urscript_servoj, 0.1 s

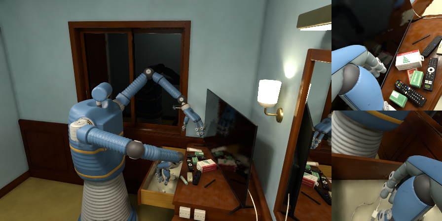R joints 88 17 63 75 137 65 76, 563 -28 110, 0 0 -100, -80 61 0, 30, tips 27 47 198, 42 103 200, 11 103 199, -18 65 106. L joints 145 31 10 97 -16 -19 -33, 739 359 404, 0 0 -100, -88 47 0, 154, tips 26 17 196, 37 -167 198, 7 -168 200, -22 -169 194. Torso joints 240. Camera 879 -1448 1195, -20 93 -31, 98 21 1
servoj([1.5365, 0.2900, 1.0949, 1.3100, 2.3839, 1.1403, 1.3285]) # right
rq_move(205) # right
set_thumb([0.027, 0.047, 0.198]) # right
set_index([0.042, 0.103, 0.200]) # right
set_middle([0.011, 0.103, 0.199]) # right
set_ring([-0.018, 0.065, 0.106]) # right
servoj([2.5273, 0.5460, 0.1701, 1.6993, -0.2744, -0.3375, -0.5772]) # left
rq_move(0) # left
set_thumb([0.026, 0.017, 0.196]) # left
set_index([0.037, -0.167, 0.198]) # left
set_middle([0.007, -0.168, 0.200]) # left
set_ring([-0.022, -0.169, 0.194]) # left
set_torso([0.240])

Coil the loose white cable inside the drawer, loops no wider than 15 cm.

servoj([1.5263, 0.2860, 1.0924, 1.2995, 2.3796, 1.1347, 1.3209]) # right
set_middle([0.011, 0.102, 0.200]) # right
servoj([2.5260, 0.5458, 0.1707, 1.6978, -0.2742, -0.3386, -0.5773]) # left
